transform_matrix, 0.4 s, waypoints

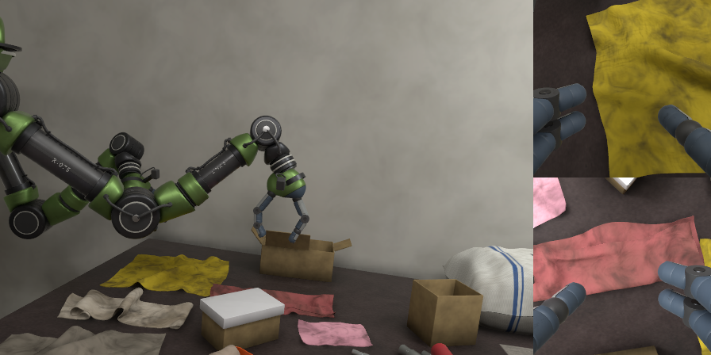R 659 -452 171, -18 -9 -98, -75 66 8, 54, tips 0 -37 145, 12 35 147, -12 35 146. L 504 -95 121, 51 -35 -79, -72 -67 -17, 54, tips 0 36 146, 12 -35 147, -12 -35 147. Camera 80 -1264 444, 54 83 -14, 84 -54 8
right matrix: -0.637 -0.751 -0.178 0.659 -0.749 0.657 -0.091 -0.452 0.185 0.075 -0.980 0.171; gripper: 0.054; thumb: 0.000 -0.037 0.145; index: 0.012 0.035 0.147; middle: -0.012 0.035 0.146
left matrix: 0.472 -0.719 0.510 0.504 -0.652 -0.674 -0.347 -0.095 0.593 -0.169 -0.787 0.121; gripper: 0.054; thumb: 0.000 0.036 0.146; index: 0.012 -0.035 0.147; middle: -0.012 -0.035 0.147

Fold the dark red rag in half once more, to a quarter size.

right matrix: -0.581 -0.814 -0.007 0.662 -0.814 0.581 0.010 -0.454 -0.004 0.011 -1.000 0.016; thumb: 0.000 -0.036 0.145; middle: -0.012 0.036 0.146
left matrix: 0.472 -0.719 0.509 0.504 -0.653 -0.674 -0.346 -0.094 0.592 -0.169 -0.788 0.121; gripper: 0.055; index: 0.012 -0.036 0.147; middle: -0.012 -0.036 0.147
